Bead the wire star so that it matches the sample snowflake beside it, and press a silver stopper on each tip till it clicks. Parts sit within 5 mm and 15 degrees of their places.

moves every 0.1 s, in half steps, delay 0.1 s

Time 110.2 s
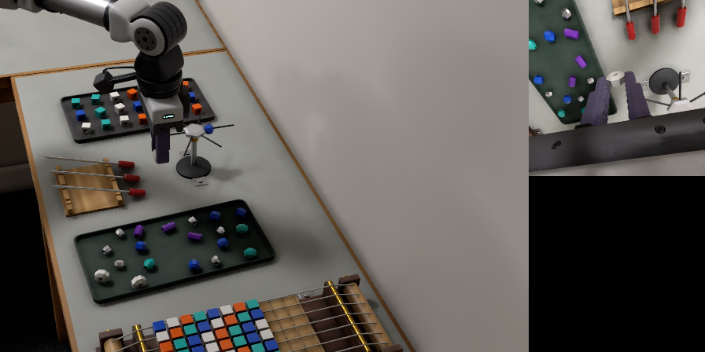C539 R474705513499600499467500594020e389647543

R574496577
R574500577
R574502577
R574502577
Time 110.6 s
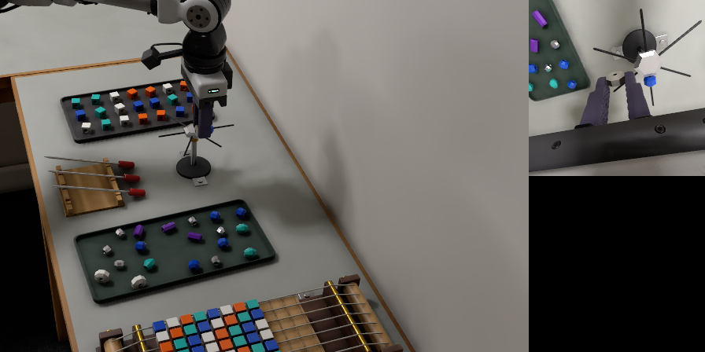C539 R488704527499600499467501594020e397647540

R566502570
R556506560
R539520542502498500500
R522536523
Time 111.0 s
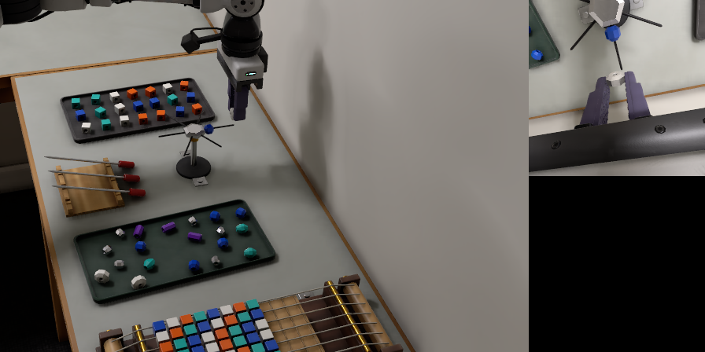C539 R501705541499600499467501594020e410647534

R510538509
R502530502
R500516500
hold
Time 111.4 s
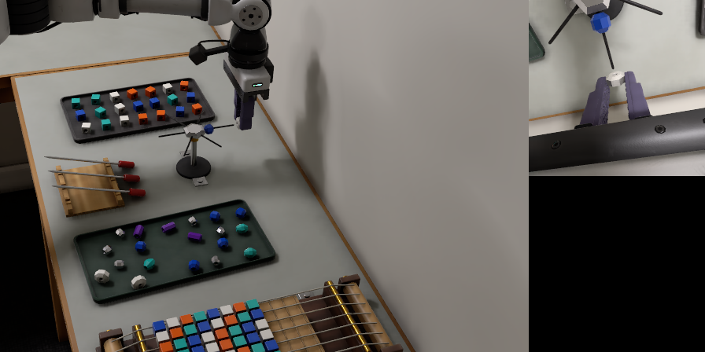C539 R503712543499600500466500594020e414651532

hold
hold
R498498498
R493496497502498498500
R489498496
